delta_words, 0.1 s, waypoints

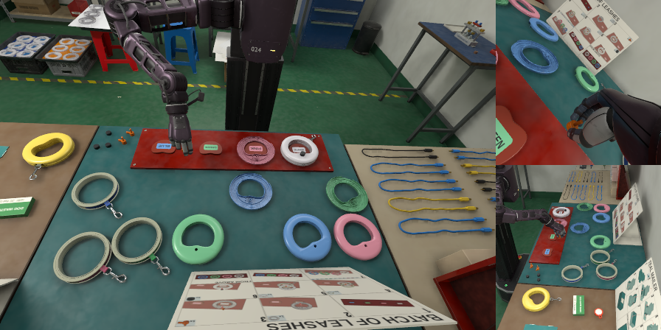R -139 569 518, 1 100 0, 25 0 -97, 10, tips 13 30 104, 20 53 105, 6 52 105, -8 35 50, -18 34 45. Base. Camera 648, 8 77 63, 100 -10 0

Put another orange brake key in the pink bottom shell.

R right 122 away 11 tipaway 0 close 10t501505499i500497500m500499500r500499501l500500500 B500500500
